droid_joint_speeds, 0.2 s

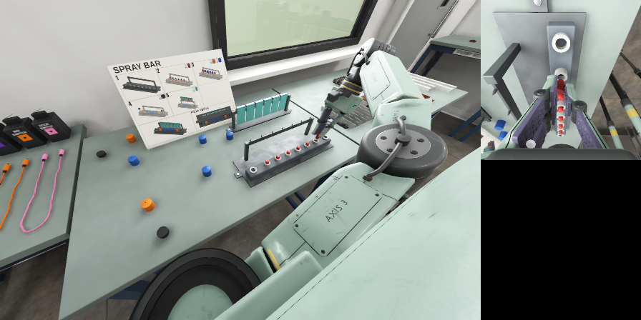R joints 92 109 -97 47 -56 111 -130, 484 -531 84, 1 35 -94, -100 1 0, 10. Torso joints 586. Base. Camera 224 -40 454, 58 -33 -74, -50 -87 0

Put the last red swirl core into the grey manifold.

[0.16, 0.06, 0.03, 0.35, -0.07, -0.24, 0.11, 1.00, 0.000, 0.000, 0.000, 0.00]
